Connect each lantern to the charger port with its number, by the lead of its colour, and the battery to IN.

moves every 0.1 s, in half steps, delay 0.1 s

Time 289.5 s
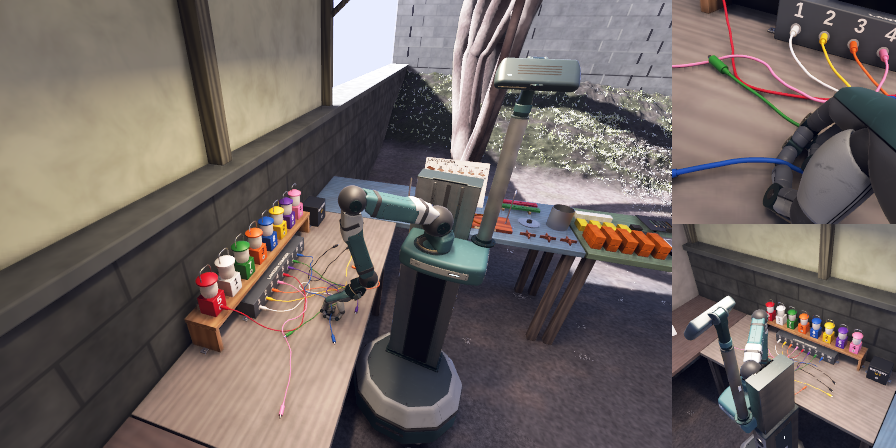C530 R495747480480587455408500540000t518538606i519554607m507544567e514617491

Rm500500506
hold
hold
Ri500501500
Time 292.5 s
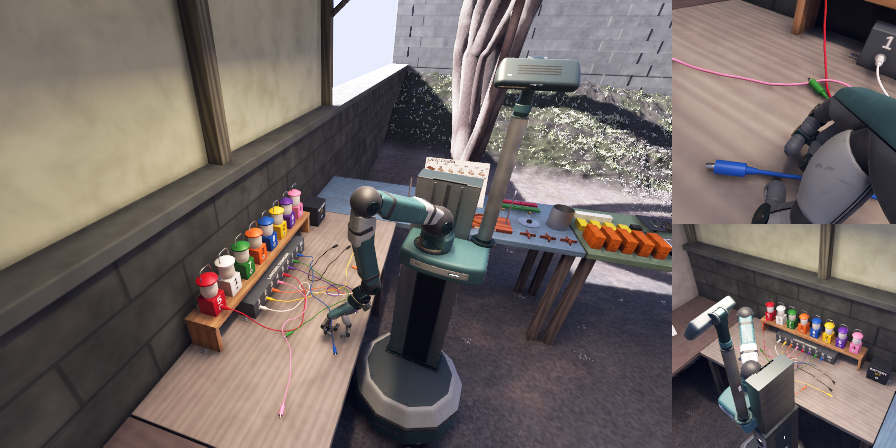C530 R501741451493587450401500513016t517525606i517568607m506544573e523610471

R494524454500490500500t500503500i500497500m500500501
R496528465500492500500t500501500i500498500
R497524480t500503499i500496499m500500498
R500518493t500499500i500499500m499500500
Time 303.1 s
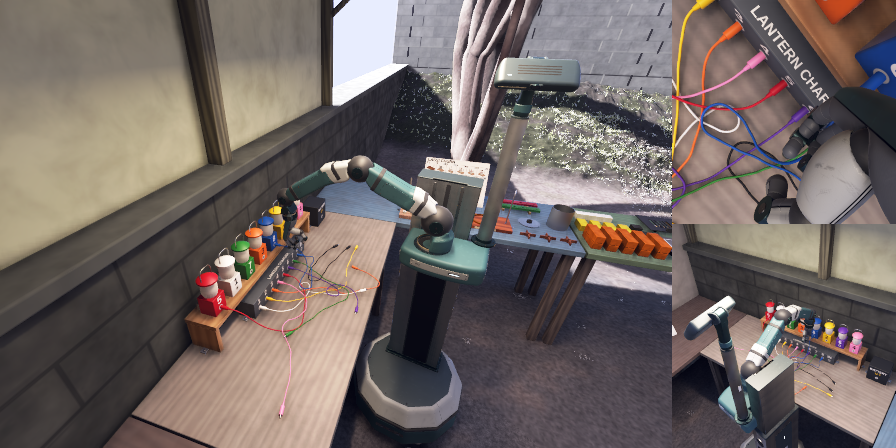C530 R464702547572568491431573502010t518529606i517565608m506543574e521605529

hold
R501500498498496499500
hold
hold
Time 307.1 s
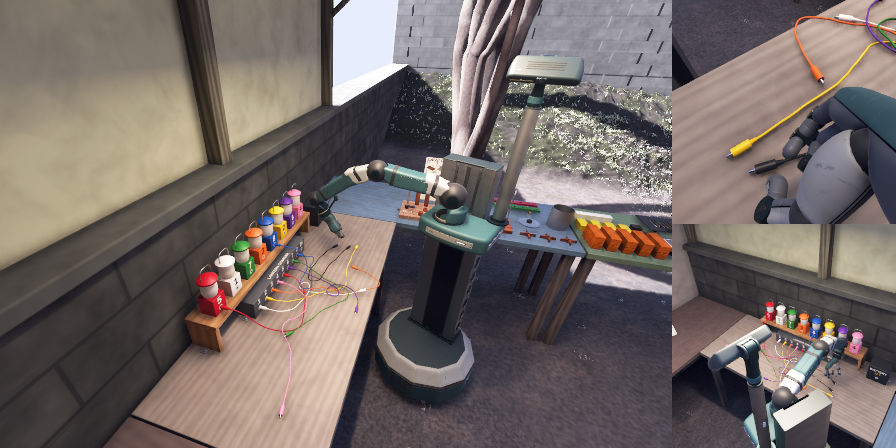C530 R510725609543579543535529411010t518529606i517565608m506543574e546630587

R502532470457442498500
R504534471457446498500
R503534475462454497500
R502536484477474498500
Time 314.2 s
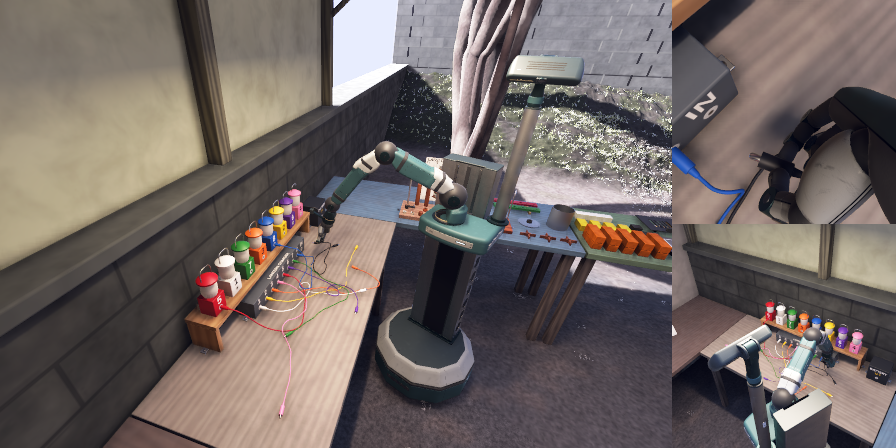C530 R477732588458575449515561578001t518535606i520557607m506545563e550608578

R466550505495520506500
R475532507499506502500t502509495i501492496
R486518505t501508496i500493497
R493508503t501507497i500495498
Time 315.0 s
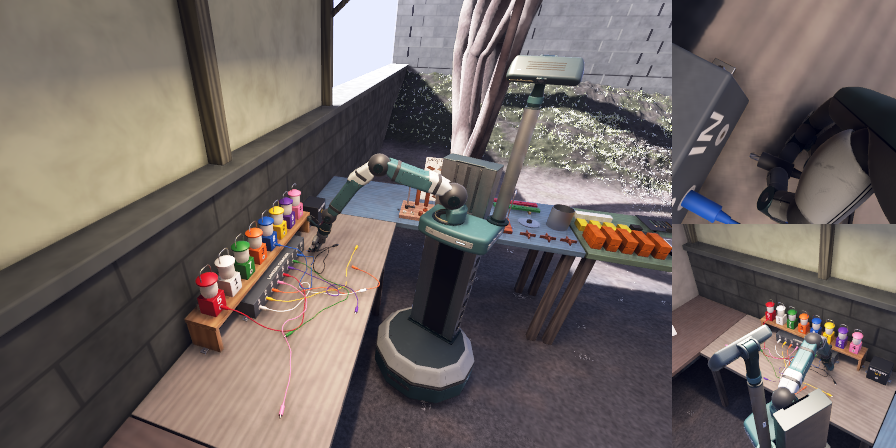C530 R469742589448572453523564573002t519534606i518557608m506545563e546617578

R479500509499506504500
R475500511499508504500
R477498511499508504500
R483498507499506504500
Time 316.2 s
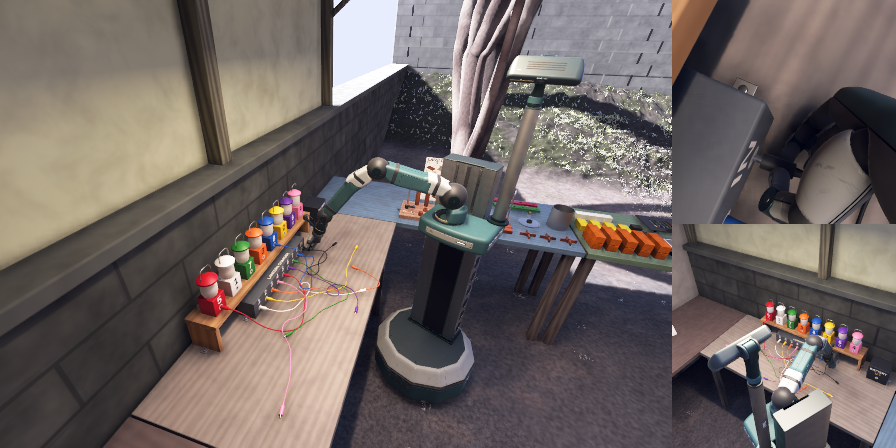C530 R462742592442569456525566571001t518535606i519557607m506545563e545622579

Rt502511495i501490494
R494498501t502513494i501487493
R490498500t503522487i504481487m500500501
R484498501t504526482i505477482
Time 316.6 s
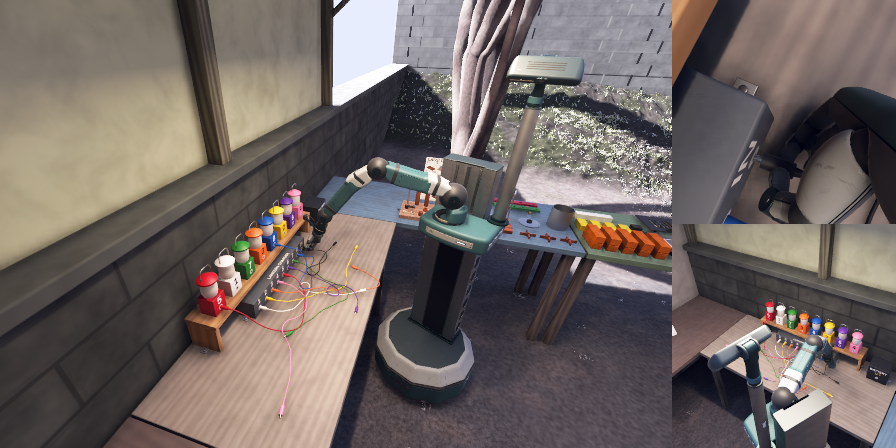C530 R462742592442569456525566571001t518535606i521557608m506545563e545622579

R480496500i503475480
R480496500500498500500t506526482m500500499
R477496501
R474496501
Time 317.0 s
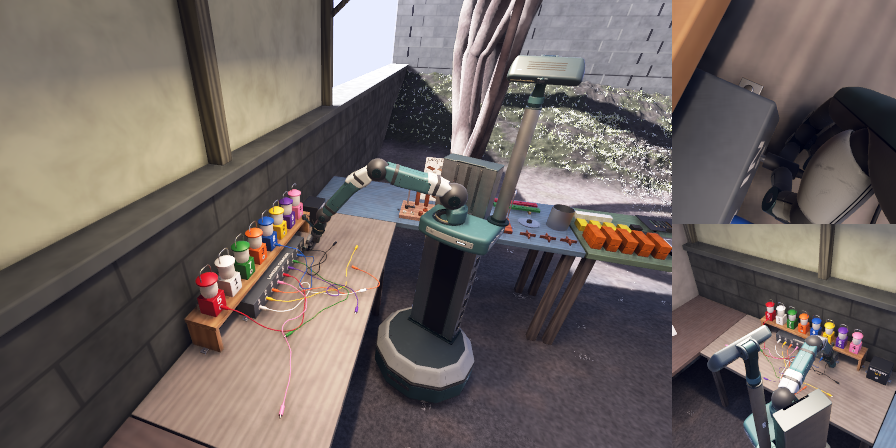C530 R460741592443569456525566571000t517537605i518557608m506545563e545624579

R481496499
Rt504525482
hold
hold
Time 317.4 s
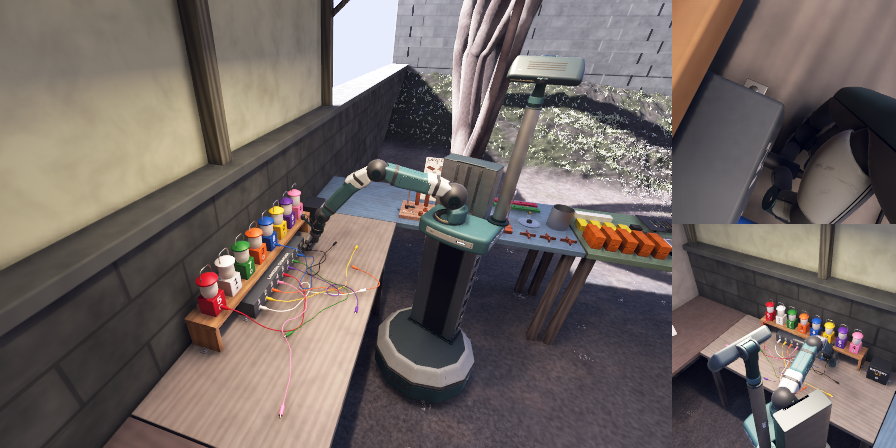C530 R459741592443569456525566571000t516537605i518558608m506545562e545624579

Rt502514492i503485491
R486496499t501500500i500499500
R490496500t501497500i500501500
R496498499t501495501i499503500
R510502497t500492501i499506499m500499503
R521502495500500500500t500493502i499506499m500499507
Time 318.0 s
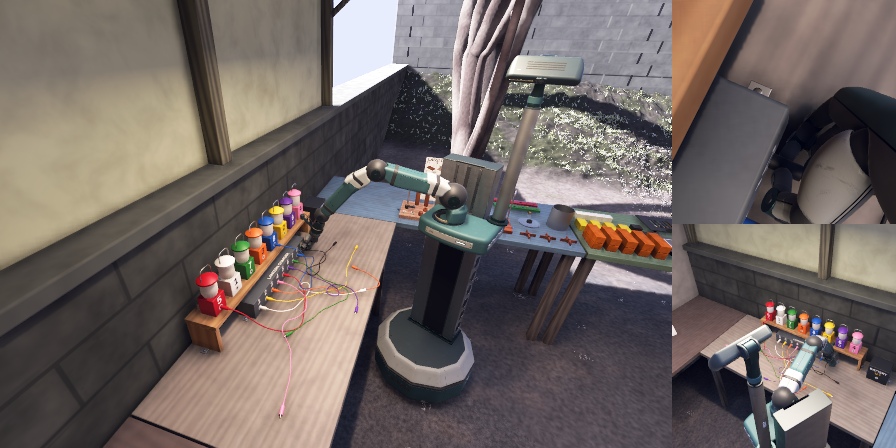C530 R459741592442569456525566571004t517534605i518561608m506545563e545624578

R528502496500500503500t501496501m500499509
R526504494501500506500i500501500m500499507
R521502495m500500505
R512502497500500503500i500499500
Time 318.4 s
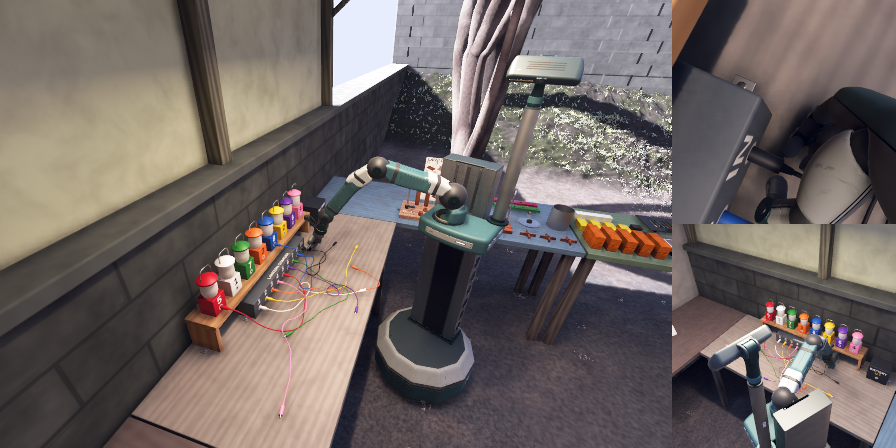C530 R464742591441568456523566571011t518529606i517566608m506543572e546620578

R506500499
Rm500500501
hold
hold
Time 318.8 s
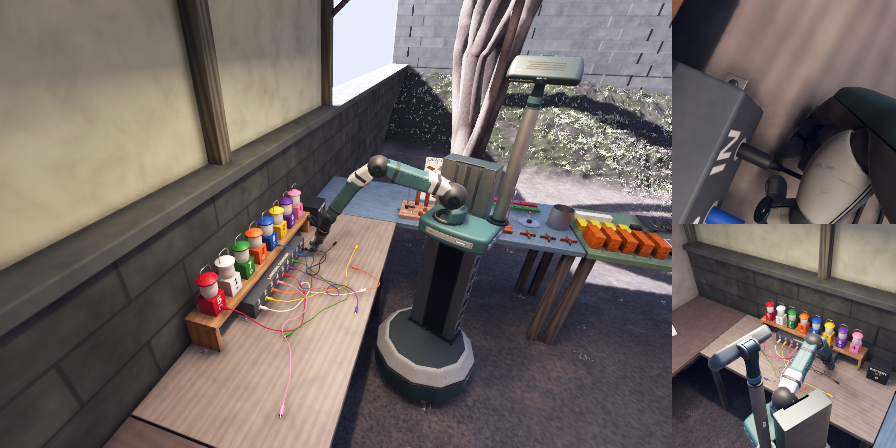C530 R465742591440567456523566571011t518528606i517566608m506543574e546619578

Rt500498500i500502500
R502498501
R508496503
R512492504
R518486506500502500500
R527480510
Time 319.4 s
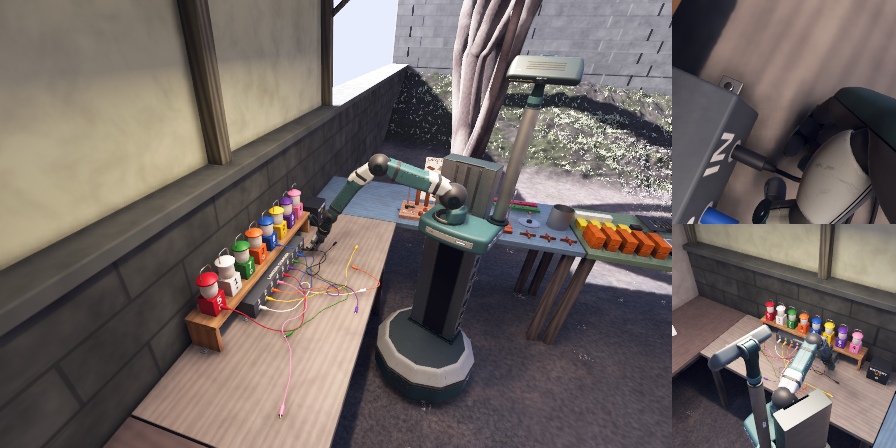C530 R467740592440567457523566571014t518527606i517567608m506543574e547617579

R539468518503498500500
R550458524507490500500
R549460528516468502500
R543468533526450502500
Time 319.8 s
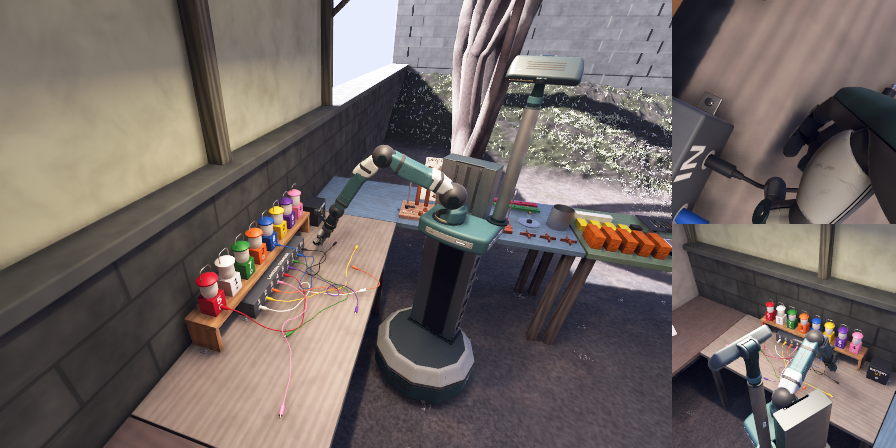C530 R477732597444570455515562577014t518527606i517567608m506543574e552606582

R535480533532440501500
R532488531534438500500
R530496530536438499500
R530500530538438498500
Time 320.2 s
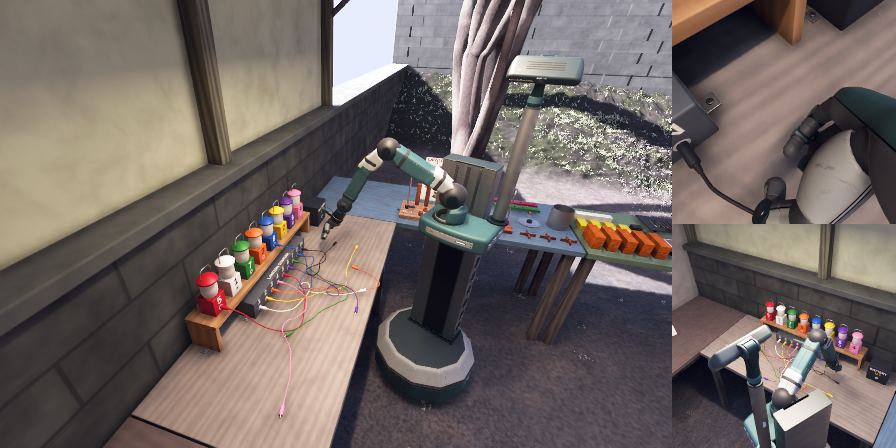C530 R485730603465581454477541588014t518527606i517567608m506543574e556602586

R532506528540438497500
R532510528541438495500
R532518528542440493500
R532522528542440493500
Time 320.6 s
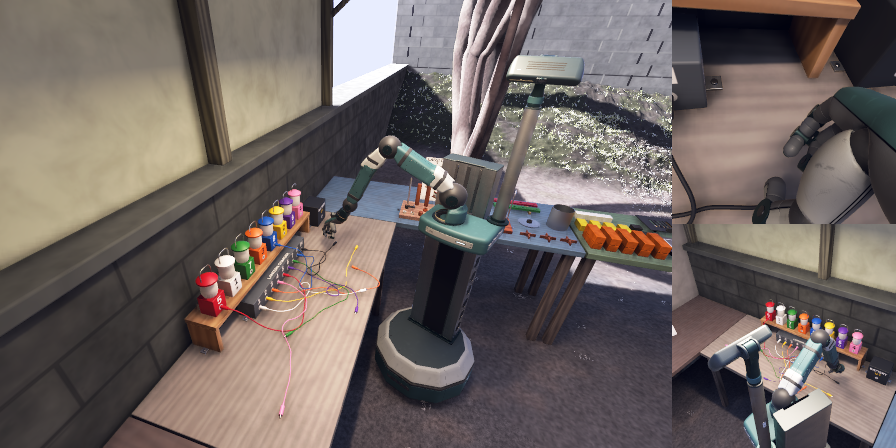C530 R493732610486594469439517577014t518527606i517567608m506543574e558602589

R531528525543440492500
R530534524543444492500
R523546519535456493500
R516554512524470495500
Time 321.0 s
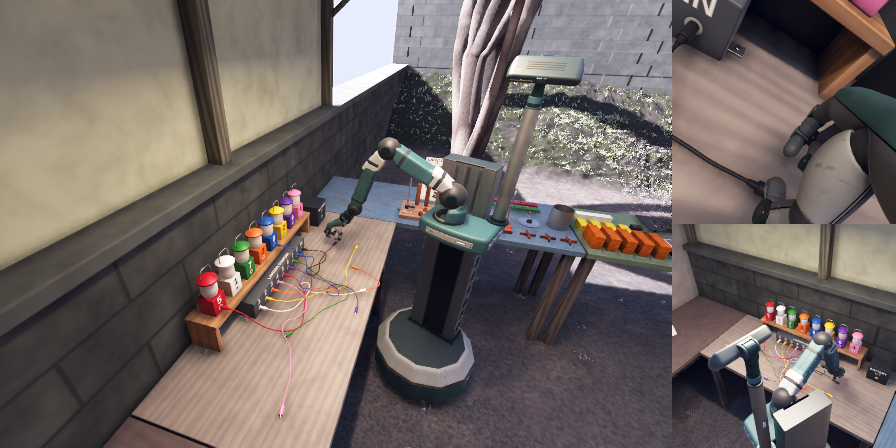C530 R499740616499600495414502550014t518527606i517567608m506543574e557606593

R508548506512484497500
R503534502
R502518501
R500508500
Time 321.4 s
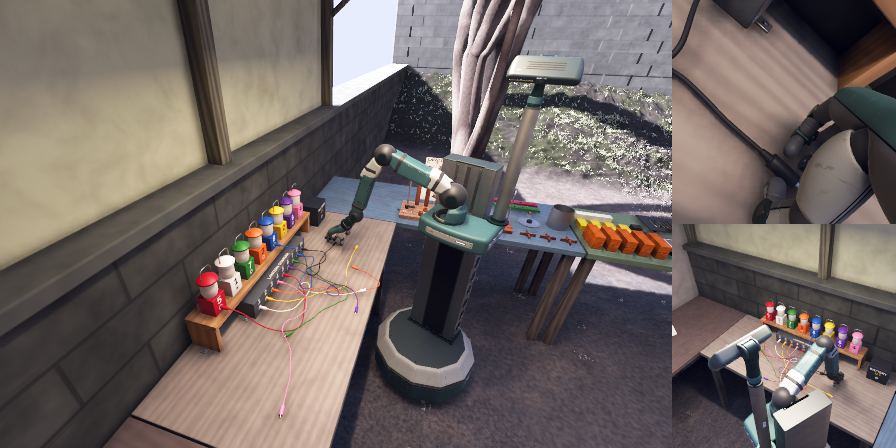C530 R500748617501600500410500544014t518527606i517567607m506543574e554612594

R500504500
hold
Rt499500500
hold
Rt500505500i500496501
hold
Ri500496501
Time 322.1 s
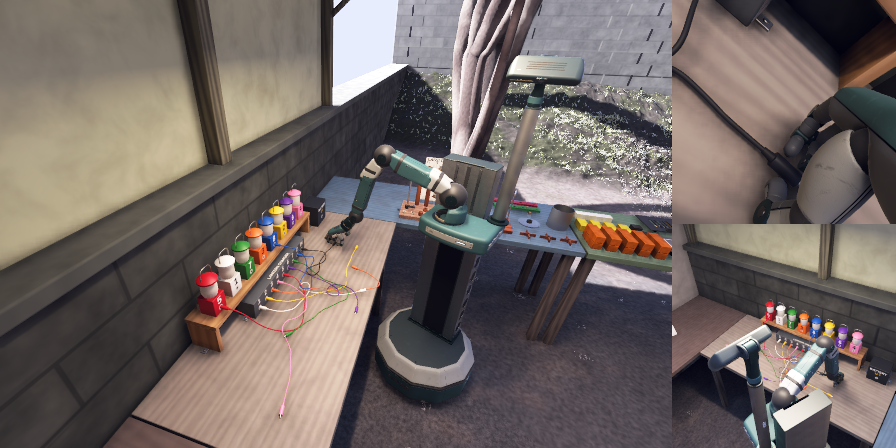C530 R500748617500600500410500544011t517528606i518565607m506543574e554613594

Ri500495500
hold
Rt500501500i501495500
Rt500502500i501496501
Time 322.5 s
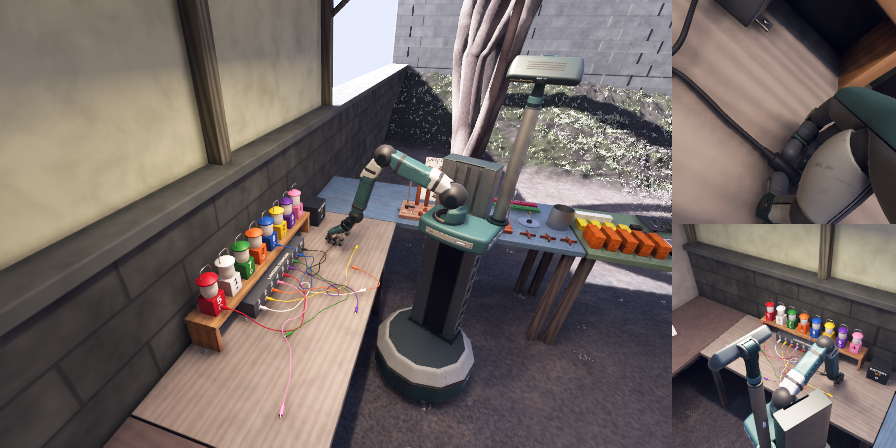C530 R500748617500600500410500544005t518532606i518561607m506543574e554613594

Rt500503500i500496501
Rt500503500i500496501
Rt500500499i500499499
Rt501503498i501497498m500500498
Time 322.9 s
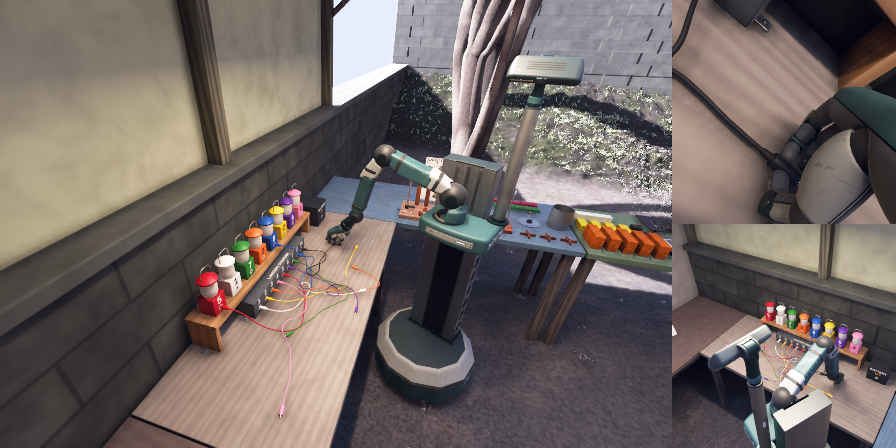C530 R500748617500600500410500544002t518533607i518558608m506543574e554613594

Rt501506496i501494496m500500497
Rm500500497
Rt500506498i501494498m500500497
Ri501494498m500500497
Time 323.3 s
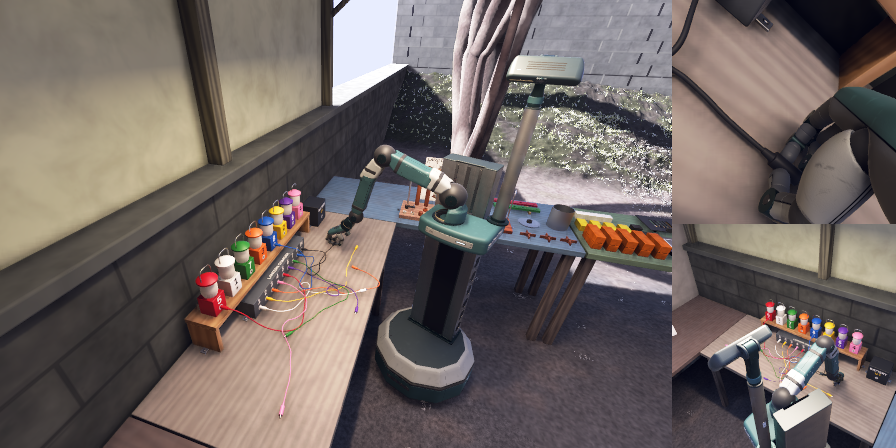C530 R500748617500600500410500544001t518534605i519557607m507543571e554613594

R504500498499502502500m500500497
R508500496498506503500t501506497m500500497
R514496491494512505500
R523490485489520509500i501494497m500500497
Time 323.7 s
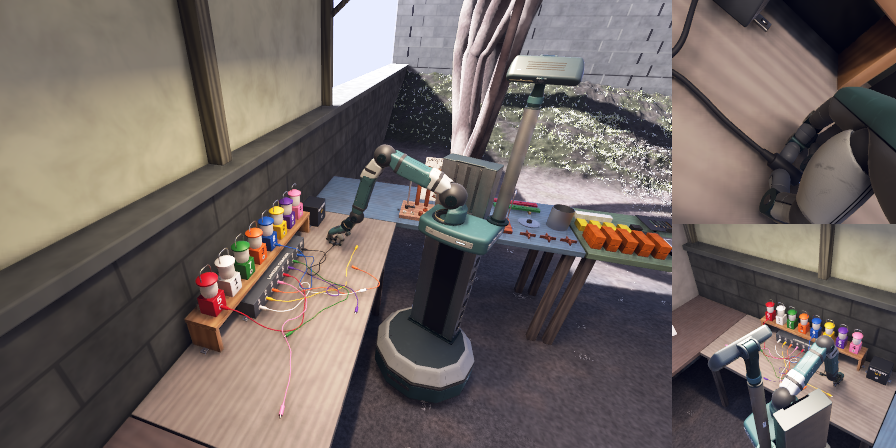C530 R501748616498600499412499547001t518534606i519557607m507543567e554612594

R535486476481530516500
R546488467475540524500m500500497
R554498463471544526500
R551508463471542526500
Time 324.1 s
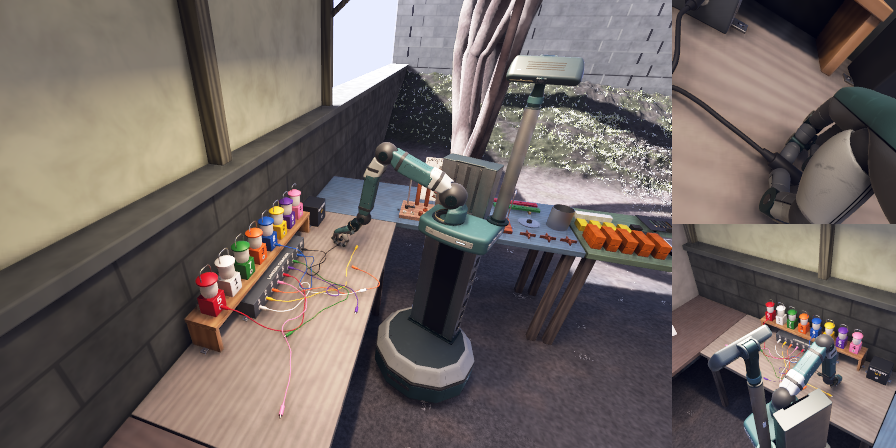C530 R509746610483597486426497567001t518535606i519557607m507544564e555610594

R541514471475534521500i501493497m500501499
R530514480482524514500
R517508487490514510500
R510506493495506504500
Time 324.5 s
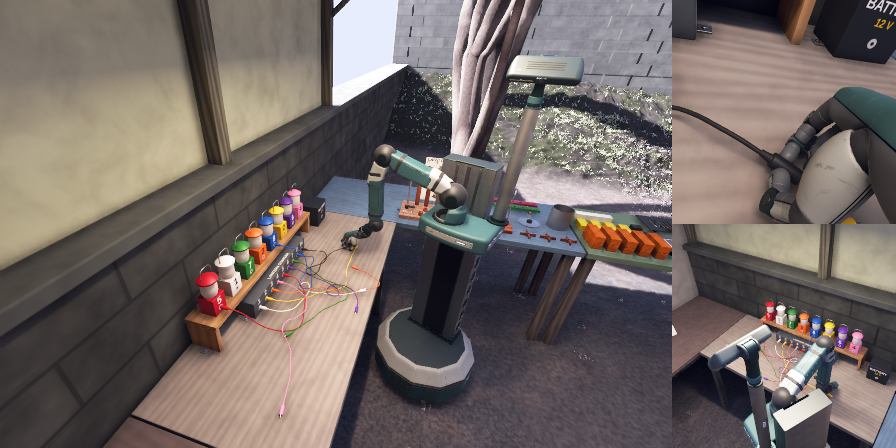C530 R516748604465591476443499582001t518535606i519557607m507544563e554614595

hold
R500502500500500500500
hold
hold
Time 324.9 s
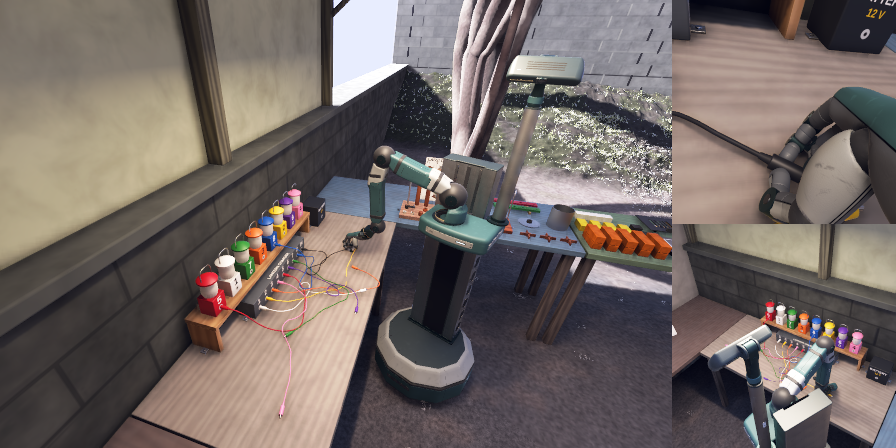C530 R517748604464590476444500583001t518535606i519557607m507544563e554614595

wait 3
Rt500503499i501496498
Rt500501500i500499500
Rt500498500i500502500
Rt500496500i499504500
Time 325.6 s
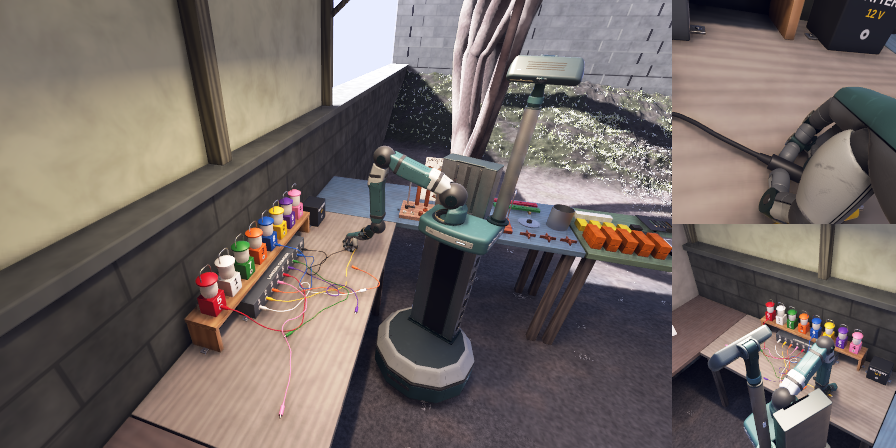C530 R517748604464590476445500583002t518534606i518558608m507544563e554614595

R498502499t500493501i499507500m500500502
Rt500493501i499508500m500499506
Rt499494501i499508501m500498507
Rt499495501m500499507
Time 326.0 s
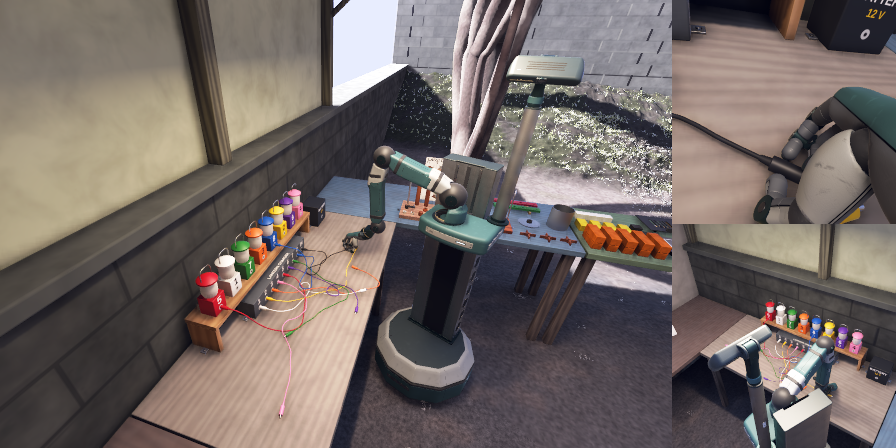C530 R517748604464590476444500583012t518528606i518565607m507543568e554614595

R500496500t499499501m500500506
R500480500t499502500i500498500
R497462500504496495500t500506498i501494498m500501500
R496450499507482483500t500508497i501492497m500500497
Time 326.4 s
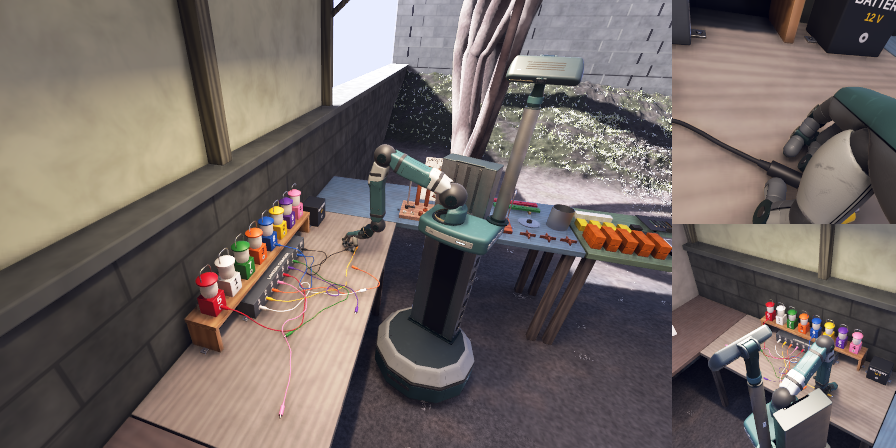C530 R517744604465591476443500582011t517528606i518565607m507543573e555610594

R492450497515466469500t501500500i500499500m500500501
R489462495519452460500t500498501i499503501
R489478495518444454500t500497502i499504502m500500502
R489486495516440455500m500501501
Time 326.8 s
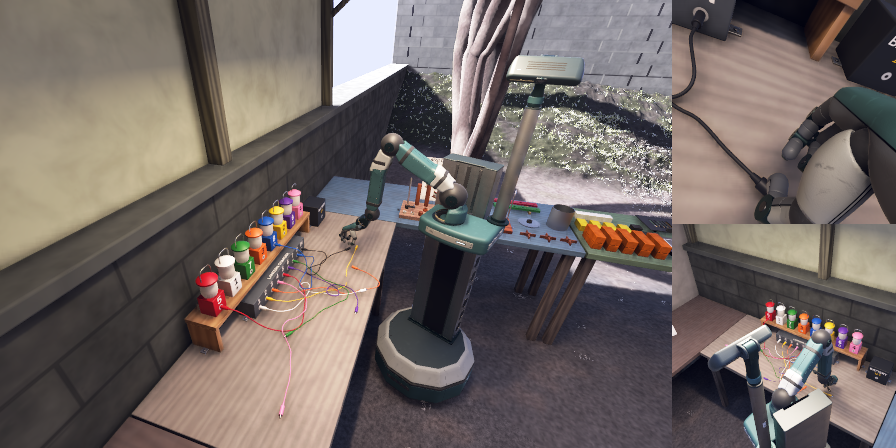C530 R516737603498598482421509561010t517529606i518565607m507543574e561597589

R488486496515438456500
R489488495512436459500
R487490493509434460500
R489494492505432462500
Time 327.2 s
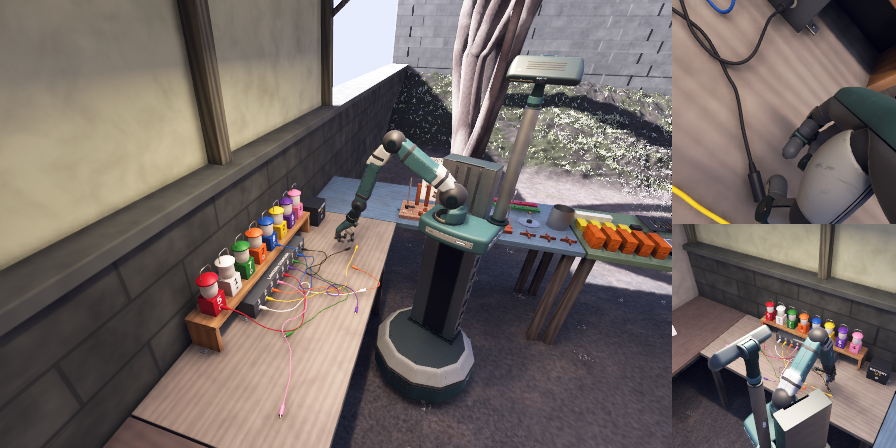C530 R515734603533594499408532521010t517529607i517565608m507544574e561595586

R489494492503432462500
R490496493499432464500
R492498494496432465500
R493500493492430467500
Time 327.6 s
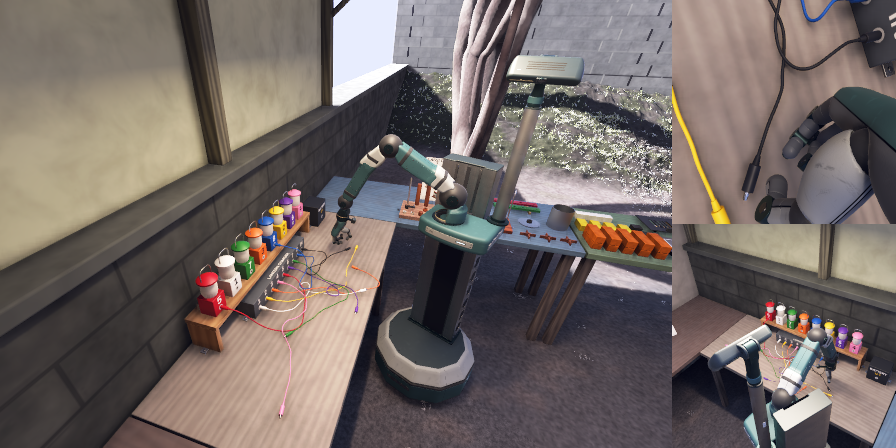C530 R514733602552583521420556476010t517529607i517565608m507544574e556601584

R491500491490430470500
R490500493487430471500
R492500494482430470500
R493502493480432470500
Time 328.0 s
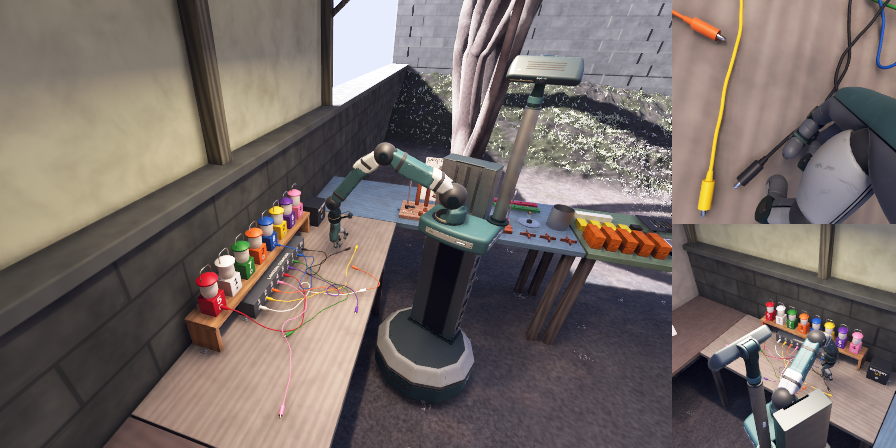C530 R512732602552575541458565437010t517529607i517565608m507544574e551610583

R495504494476434472500
R495506494472434474500
R493506493467434474500
R493506493464436474500
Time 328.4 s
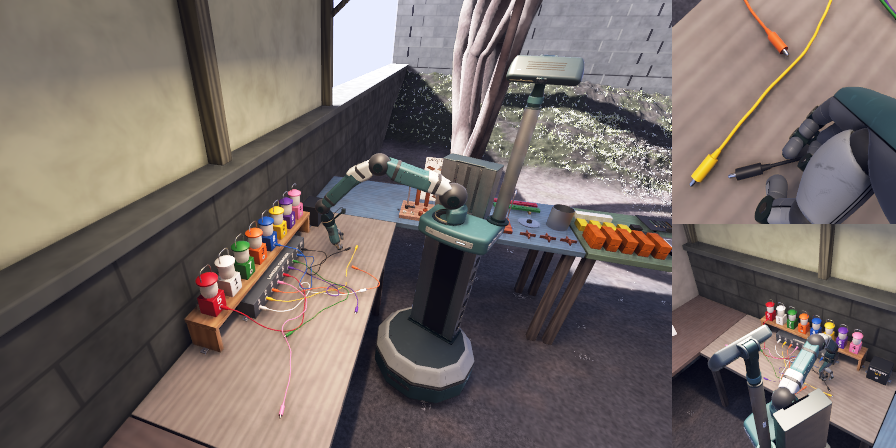C530 R510733601544575550507553415010t517529607i517565608m507544574e546622582

R495508494462440475500
R495508494456442475500
R494510491455446477500
R494512491457454481500
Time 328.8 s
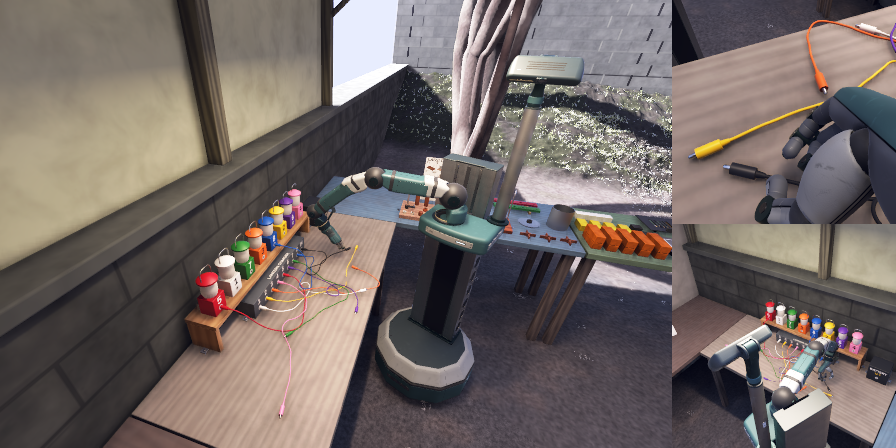C530 R509735599537582543551520417010t517529607i517565608m507544574e543638581

R496510492465464484500
R498508496477478491500
R500506497489490495500
R500504497497496498500
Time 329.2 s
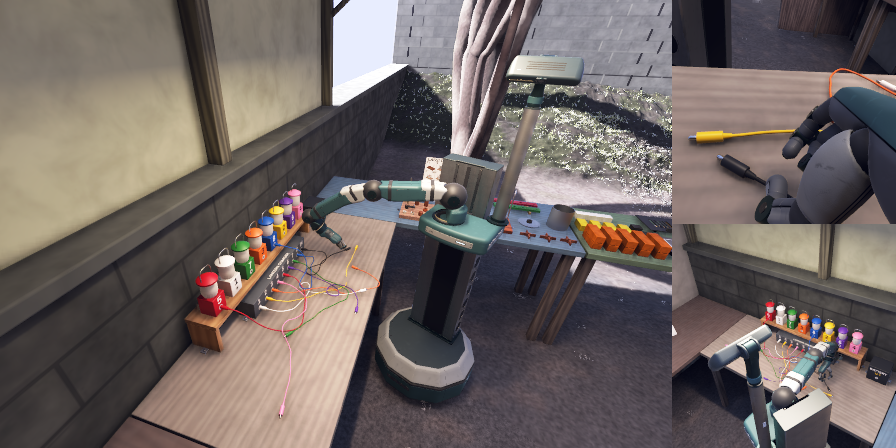C530 R508737598537587534567500426010t517529607i517565608m507544574e543650580

hold
R500500500500500500500
hold
R502500501
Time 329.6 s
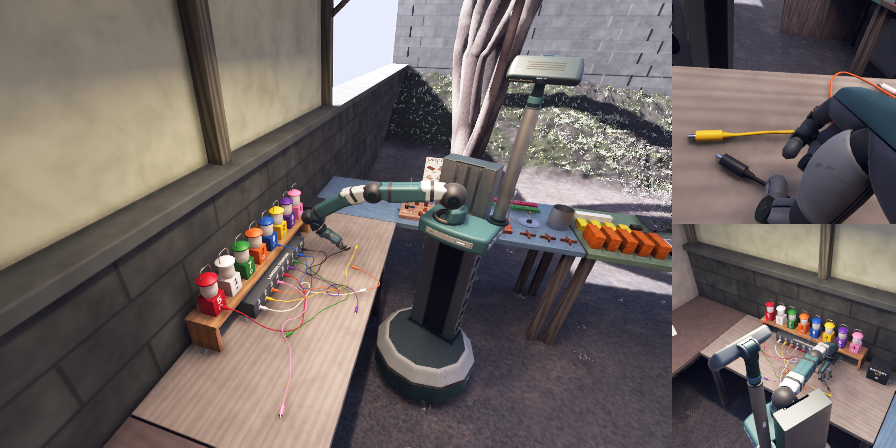C530 R508737598537587533567500426010t517529607i517565608m507544574e543651580

R506504505500502500500
R519512511500504500500
R533524519500506500500
R541532522500508500500
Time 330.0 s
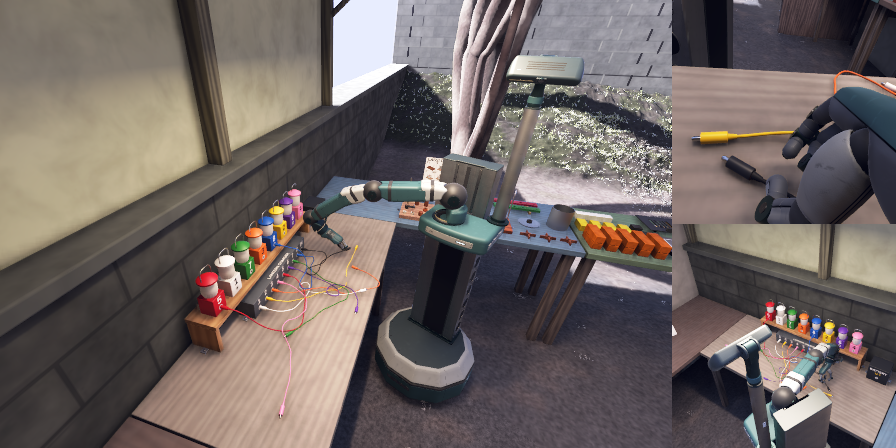C530 R512740600538587532565500424010t517529607i517565608m507544574e543649582

R536536521500508500500
R527534514
R514528508
R504518501
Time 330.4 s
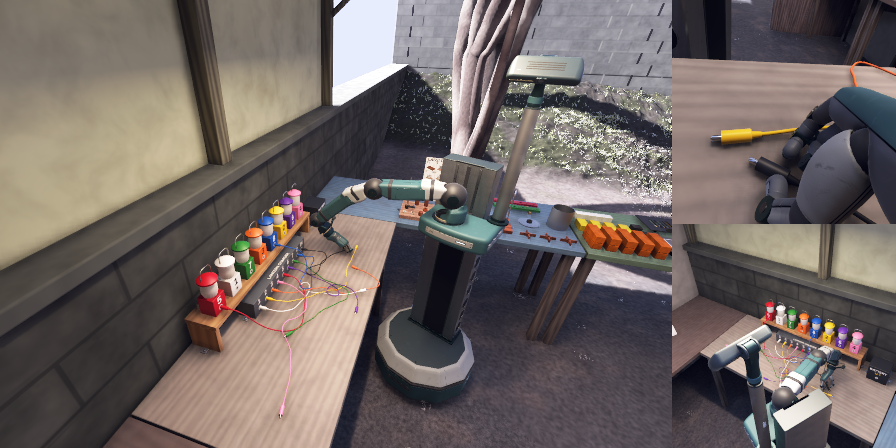C530 R518747604539587531562499422010t517529607i517565608m507544574e544650586

R500512500
R500506500502500501500
R500506500
hold
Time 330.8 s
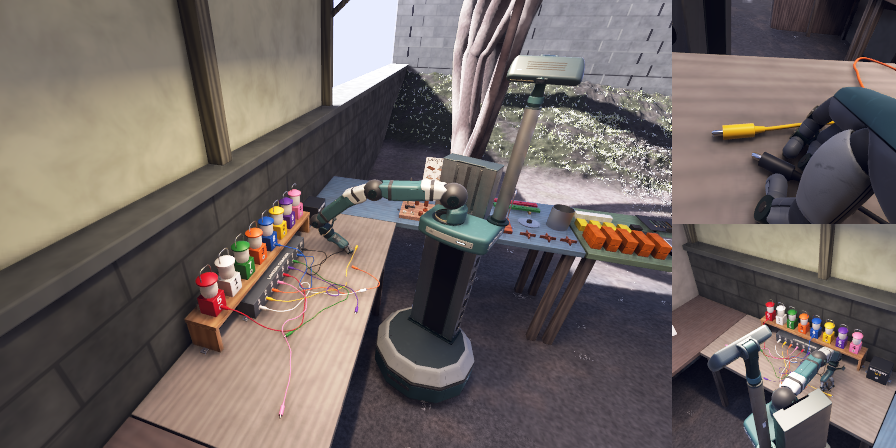C530 R518748604539587531562500422010t518529606i518565607m507544574e544650586

hold
Rt499505500i500496500
Rt500505500
hold
Ri500496501
Ri500496501
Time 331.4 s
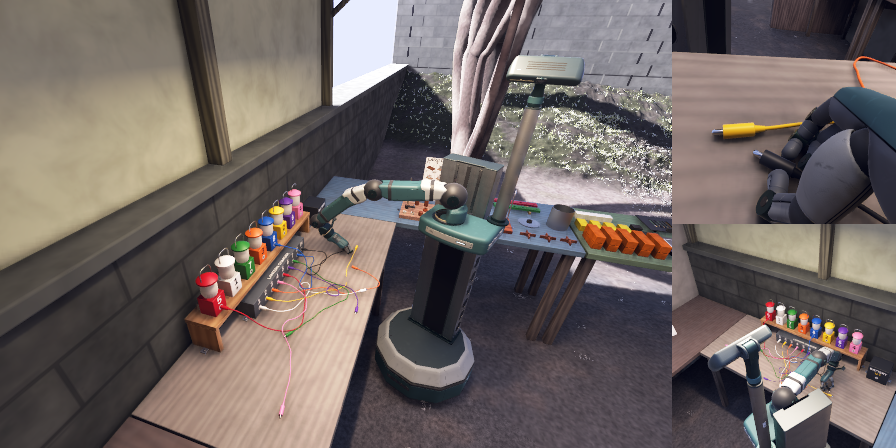C530 R518748604539587531562500422004t518534606i518562607m507544574e544651586

Rt499500501i500496501
Rt499496501i500498501
Rt500501499i501498499m500500499
R500506500500500500500t500506497i501494497m500500497
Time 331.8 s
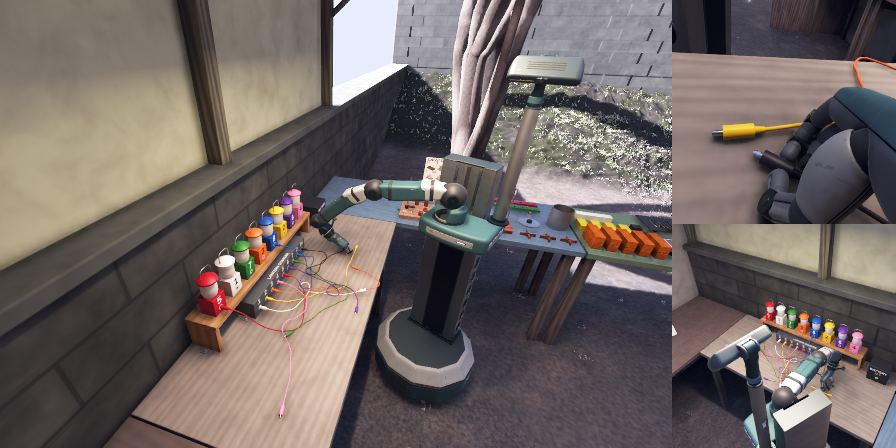C530 R518748604539587531562500422003t518533606i518559607m507544574e544650586

Rt501511495i502491495
R501502498t500509496m500500497
R500498497t500510496i501491496m500500497
R498490499i501491496m500500497
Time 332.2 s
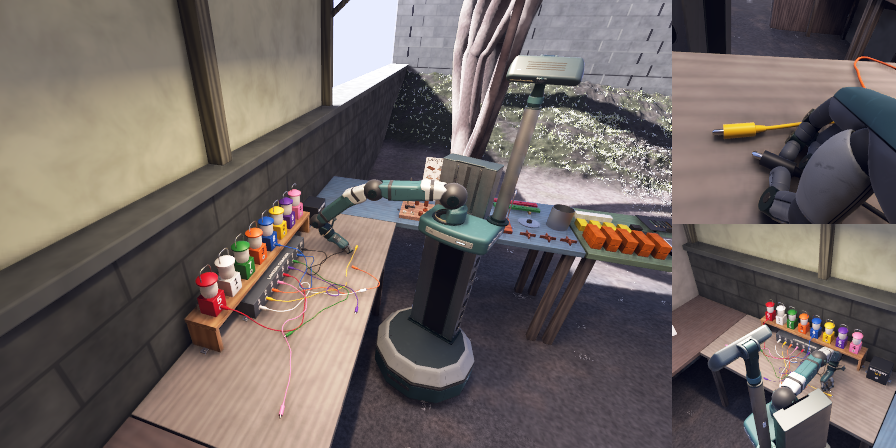C530 R518748604539587531562500422000t518536605i519558607m507544570e544650586

R500478500t501507497i501493497m500500497
R500462500t501503499i501496499m500500497
R500438500m500500497
R499414504506506499500m500500497
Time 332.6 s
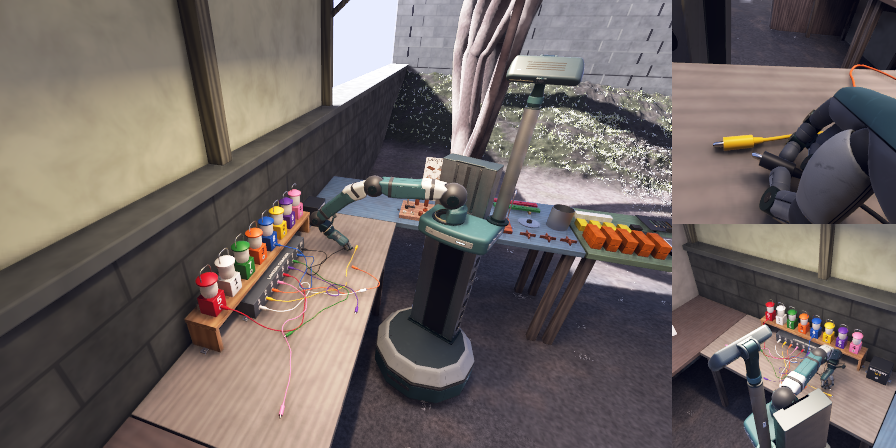C530 R518740604539587531562500422001t518535606i519558608m507544566e544642586

R495392514517518500500m500500497
R491390526530534502500t501506498i501494497
R489410536541546505500t501507497i501492496m500501498
R488432541545556503500t501508496i501491495
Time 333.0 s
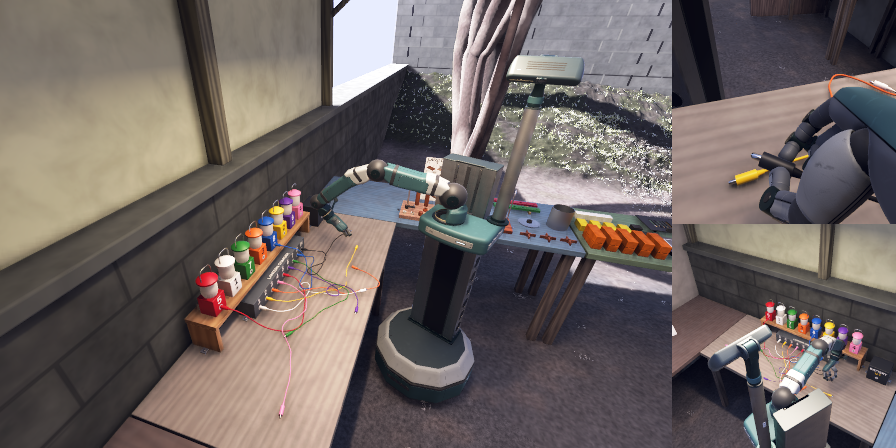C530 R516718609545581539543518412000t518536606i519558608m507544564e547624588

R485446544545560503500t501509496
R484456543544562505500t501510495i502490494
R487462542543564506500t501507497i502492496
R487464542541564505500t500504498i501495497
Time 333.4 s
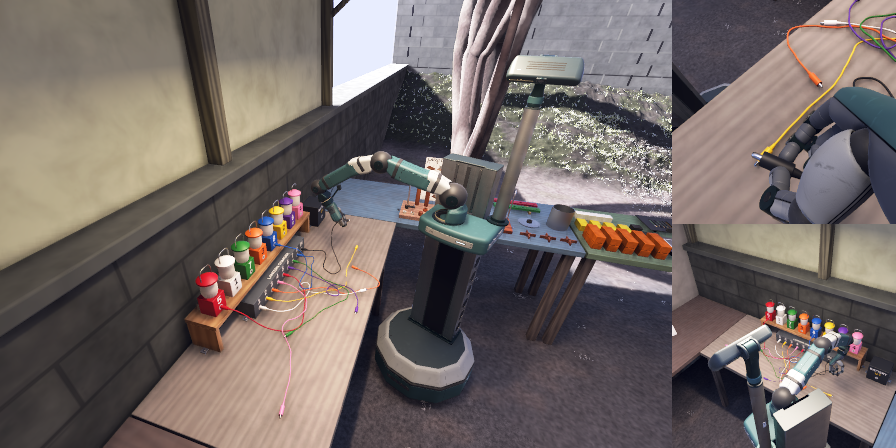C530 R514708618561569539500549413001t518536606i518558608m507545563e551618592

R488470543538566505500
R488474543535568506500
R489478542533568506500
R489482542533568506500
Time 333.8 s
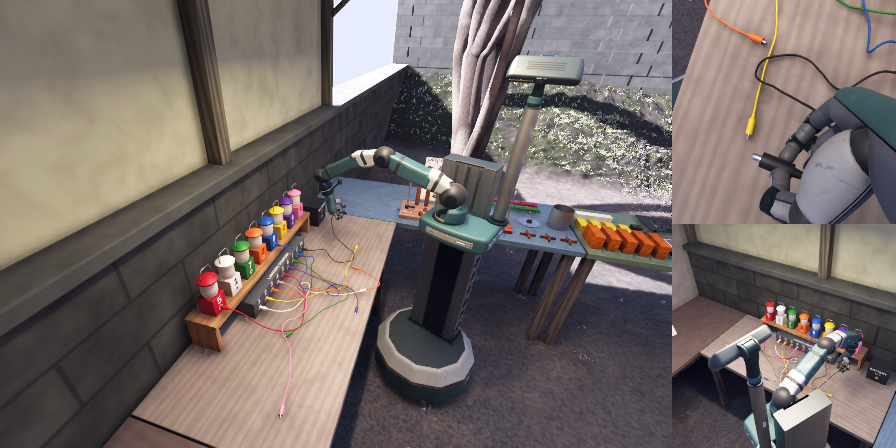C530 R512702627574563522460568439001t518535606i518558608m507545563e555614597

R488486543531570508500
R490488545529570508500t501506498i501494497
R491492543526570509500t501507497i501493496
R492496541525570510500t502508497i502492496
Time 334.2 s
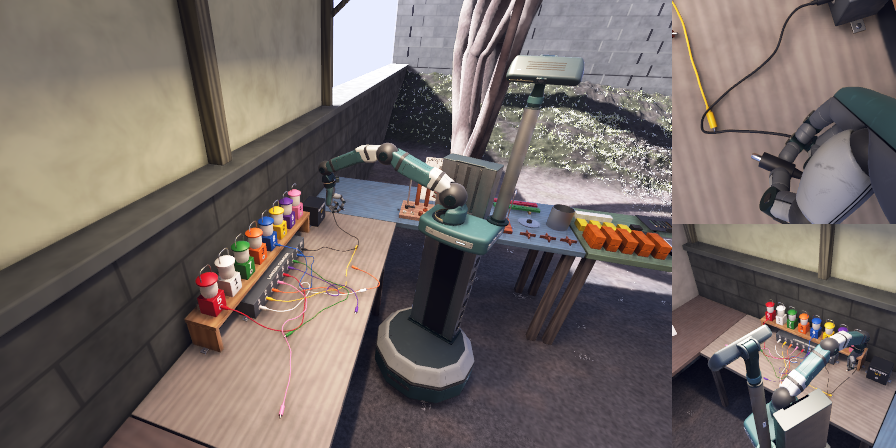C530 R510699635576565496435574483001t518535606i518558608m507545563e559612601

R492502541522572511500t502509496i502491495
R494506543522572511500t501510495i502490494
R493510544519572511500t501511495i502489494
R494512543517572515500
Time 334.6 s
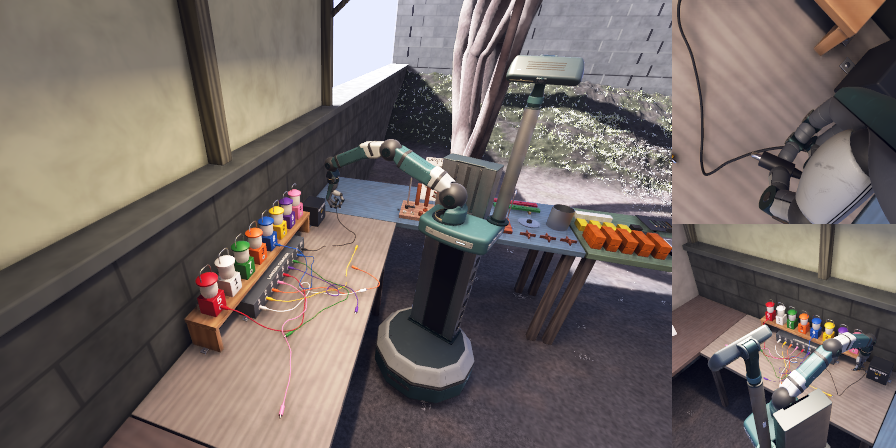C530 R508701643561573470433568530000t518536606i519558608m507545563e563609605

R495518541515574516500
R495522541514574518500
R494526543513572519500
R494530543510572520500
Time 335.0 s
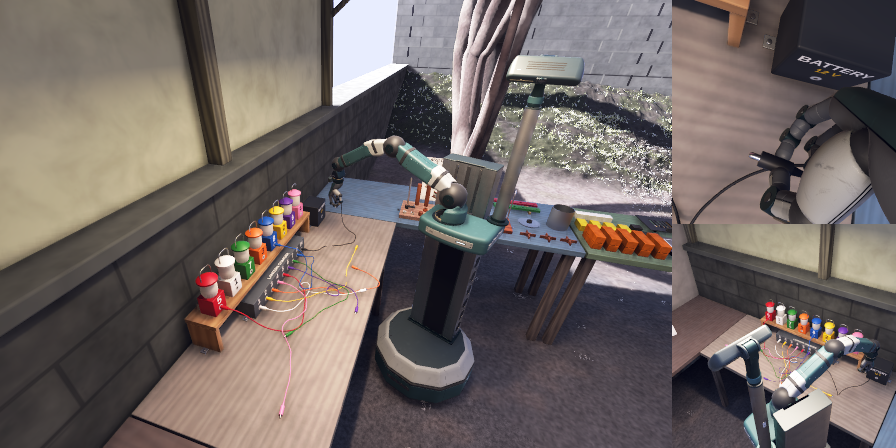C530 R505706652529583453453555569000t518536606i522557608m507545563e567606608

R495536541509572521500t503511494i499488492
R497540542508572523500
R495546544506572526500
R495552544504572528500
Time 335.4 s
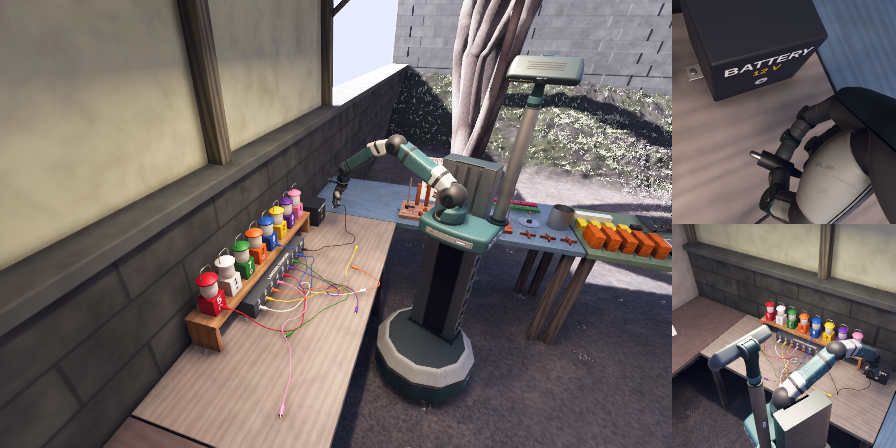C530 R502714661489587453488546588000t519536606i522557608m507545563e569606611

R495562544502572528500
R494570543500566530500
R487582538500556527500
R481582533499542522500
